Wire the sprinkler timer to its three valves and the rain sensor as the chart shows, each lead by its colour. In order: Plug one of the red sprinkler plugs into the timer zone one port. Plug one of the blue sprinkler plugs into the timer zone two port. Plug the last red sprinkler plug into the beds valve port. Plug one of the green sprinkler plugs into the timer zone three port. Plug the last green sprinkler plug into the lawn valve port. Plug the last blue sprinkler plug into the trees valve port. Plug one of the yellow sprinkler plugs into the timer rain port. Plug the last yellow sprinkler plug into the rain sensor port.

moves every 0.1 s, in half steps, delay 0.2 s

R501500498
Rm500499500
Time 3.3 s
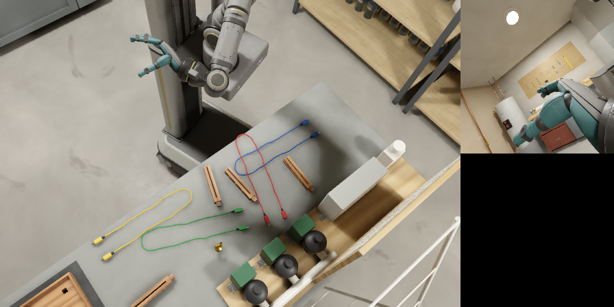C564 R449709419404496474476470592081t513490603i518589604m503590605e519709483

Ri498500500m500484499
Ri496500500m500463488
Ri496500500m501453468
Ri497500500m502465463
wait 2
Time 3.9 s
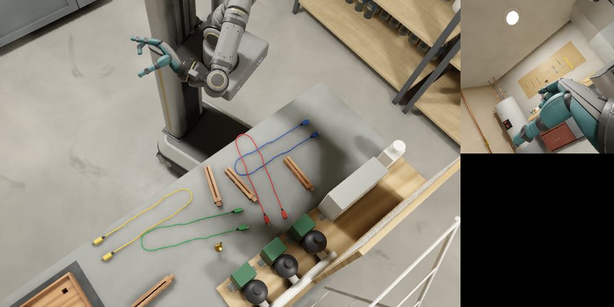C564 R449709419404496474476470592063t513490603i514589604m504541577e519709483

Rm500499494
Rm500500496
Rm500500497 B501504495
B505516481
R504498501 B511531463
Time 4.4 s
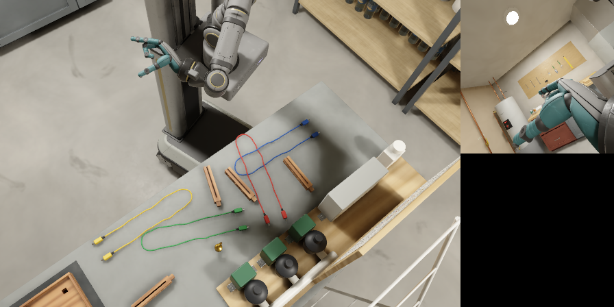C564 R449710419404496474476470592061t513489603i513589604m505537563e519709483

B517545446
B520553435
B522557431
B521554434
B518547443
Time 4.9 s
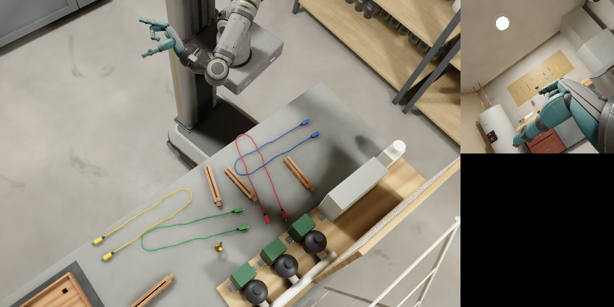C564 R453709441400496492493470595061t513489603i513589604m505536563e533709491

B512534457
B507519476
hold
hold
hold
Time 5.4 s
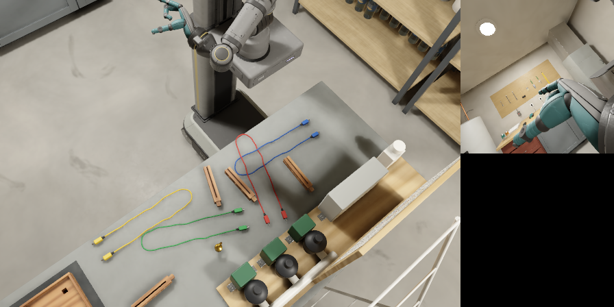C564 R458709456400496504505470595061t513489603i513589604m505536563e543709494

hold
hold
hold
hold
R502500492501498502500
R504498470503488505500
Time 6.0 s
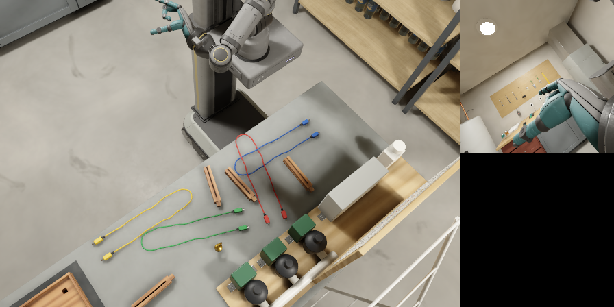C564 R457709455400496504505470595061t513489603i513589604m505536563e543709495

R509498432507472512500e506506487
R519502383512450518500e508508479
R538516332519430522500e511514470
R561540287525410522500e515520461
R592576252531392515500e515526454
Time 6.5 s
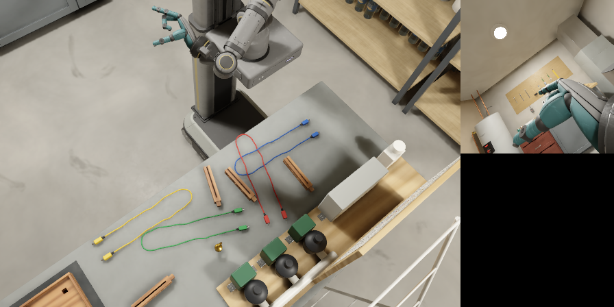C564 R460709438403487479485464592061t513489603i513589604m505536563e545710491

R626624232536380504500e512528449
R662676236544374490500e507532446
R693724262553374476500e501534446
R716758306559380461500e496536449
R729774361564390452500e491536452
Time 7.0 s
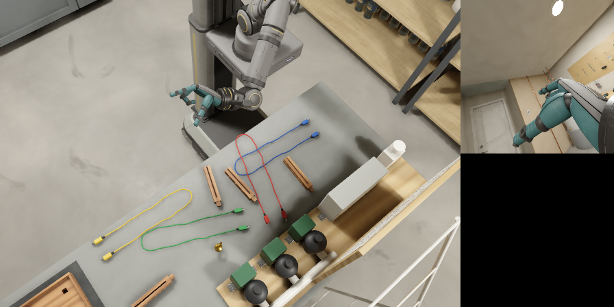C564 R488738380453501412426445539061t513489603i513589604m505536563e547718479

R729766418565402446500e485534456
R718740466565416448500e482530462
R691700502559432452500e482526470
R656654522549448460500e482522476
R615608529538464469500e486516484
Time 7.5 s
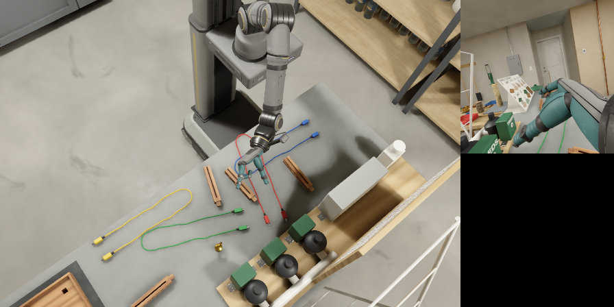C564 R538793361527546415411479460061t513489603i513589604m505536563e545726469

R571562522524478480500
R534528512
hold
hold
hold
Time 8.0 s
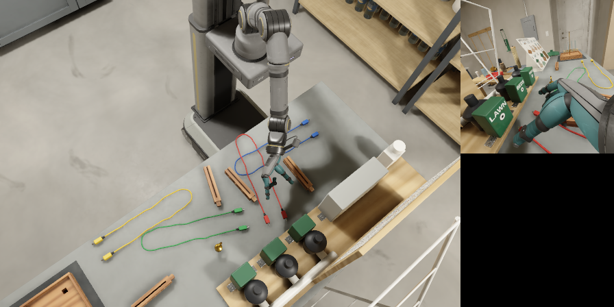C564 R554808366547554430417500444061t513489603i513589604m505536563e543728466

R504520499500506500500t500503501i500497501
R509542496500516500500t500508501i500492501
R516566496500524500500t500511501i500489501
R518572495500528500500t500512500i500487500
R516572496500528500500t500511500i500488500
R514564496500526500500t500512500i500487500
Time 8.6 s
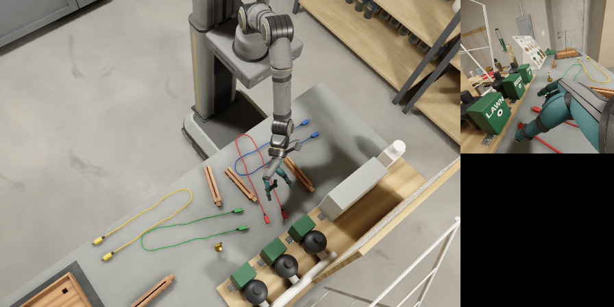C564 R555816365541554426412500452046t513499605i513579605m505536563e549735463

R511550497500522500500t500514500i500488500
R509536498500516500500t500510499i500491499m500500499
R504520499t500499500i500499500
R502510501502504501500t500501500i500499500
Rt500507499i500493499
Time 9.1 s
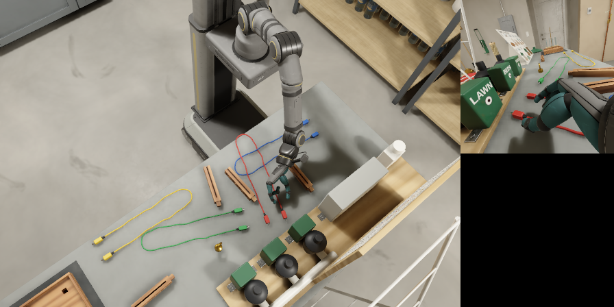C564 R558828364528554421406500467020t513516604i513561605m505536562e554745459

R500502500t502524494i503477493m500500498
Rt500501500i500500501m500500501
Ri499508502m500500501
hold
R501500496
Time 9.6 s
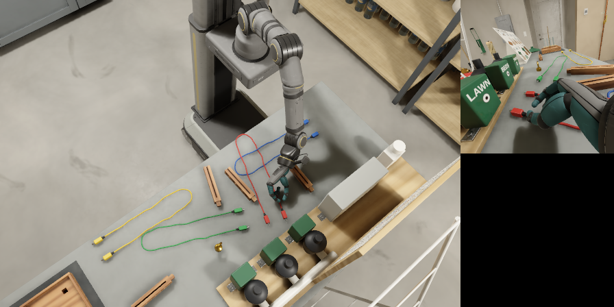C564 R558829364527555421405500468007t513525603i514552604m505536562e555745459

R505506481
R509514461
R512520451500498500500
R511520453
R508512471
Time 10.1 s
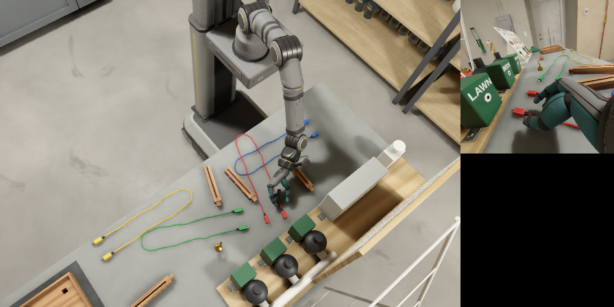C564 R559830360527555421405500468019t513517604i513561605m505536562e555750457

hold
hold
hold
hold
hold
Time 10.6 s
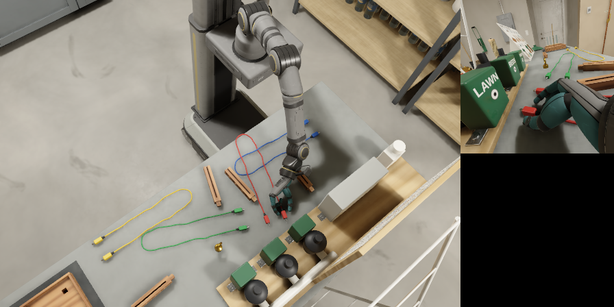C564 R560832355528555421406500467019t513517604i513561605m505536562e555754456

R498500499
R498504499
R498506499
R500508500
R500508500
R500508500
R500508500
R500508500
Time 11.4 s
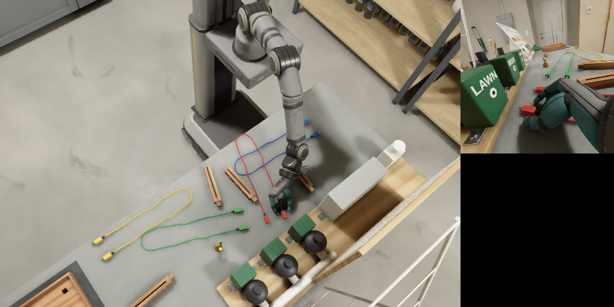C564 R560834355528555421406500467019t513517604i513561605m505536562e555756455

R500508500
R500500500
Rt499501500
Rt498501500i499501500
hold
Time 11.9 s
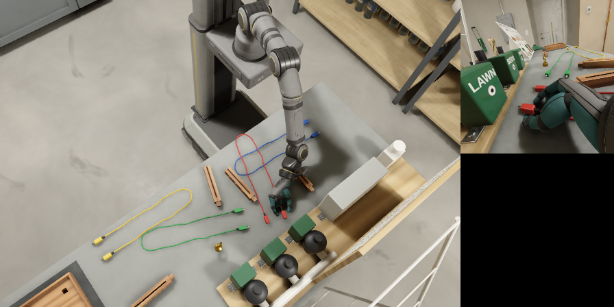C564 R560835355528555421406500467019t514517604i513561605m505536562e555756455

hold
Ri499500500
hold
R501498498498500499500
R501496498498502499500t499502500i500499500
Rt500505500i500495500
hold
Rt500504500i500495500
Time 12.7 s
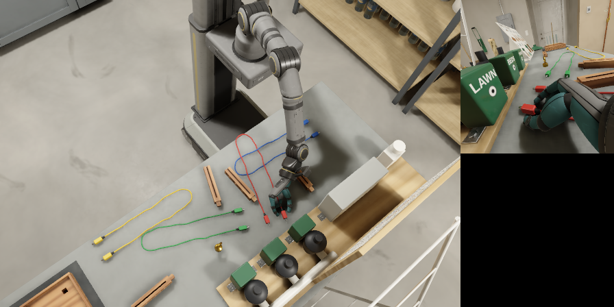C564 R560834355527554420405500468016t512519604i513560605m505536562e555756455

Rt500504500i500495500
Rt500504500i500495500
Rt500504500i500495500
Rt500504500i501495500
Rt500504500i501495500
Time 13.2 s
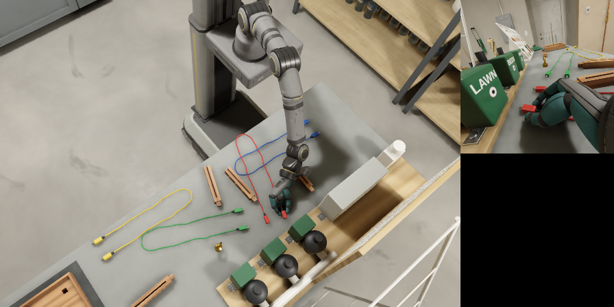C564 R560834355527554420405500468006t513526604i513552605m505536562e555756455

Rt500501500i500498500
Rt501506498i501493497m500500499
Rt501511496i502489495m500500497
Rt501514495i502487495
Ri502488496m500500497
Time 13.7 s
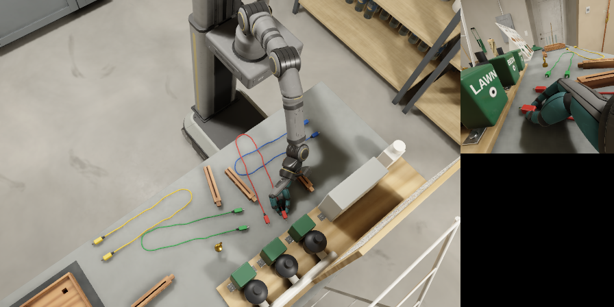C564 R560834355527554420405500468003t513527604i514549605m505536561e555756455

Rm500500497
hold
Ri502487495m500500497
hold
R500496500
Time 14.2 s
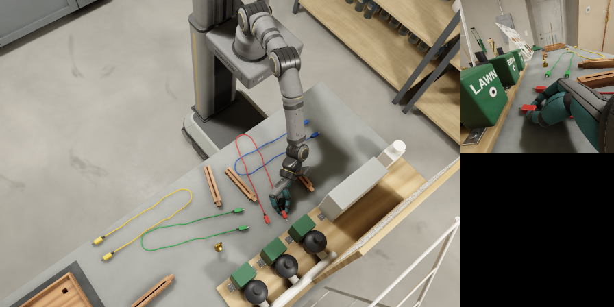C564 R560834355527554420405500468002t513528604i514549605m505537556e555756455

R501474496500498500500t502512496m500500498
R504444493500496500500
R519418507500492500500
R535408531500488500500m500501498
R556418560500486500500
R566434581500486500500
